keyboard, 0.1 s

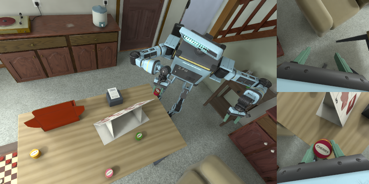R 314 911 744, -11 94 -33, -96 -1 29, 51. L 912 910 524, -3 94 -34, -99 1 12, 80. Base. Camera 1075, 13 78 62, 99 -17 0

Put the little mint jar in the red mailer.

R> x8 B 1 -6 -3.4
